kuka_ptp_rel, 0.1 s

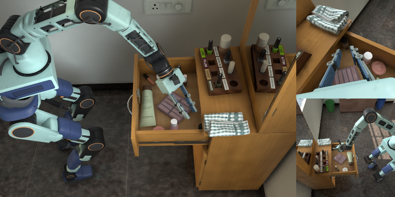R joints 31 57 18 102 69 -43 139, 579 -313 733, 31 -62 -72, -89 -46 1, 33. Torso joints 291. Base. Camera 282 -912 1817, 12 55 -83, 95 -30 -6

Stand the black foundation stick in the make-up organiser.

PTP_REL {A1 0.03, A2 0.33, A3 -0.11, A4 -0.43, A5 -0.07, A6 0.12, A7 -0.12}
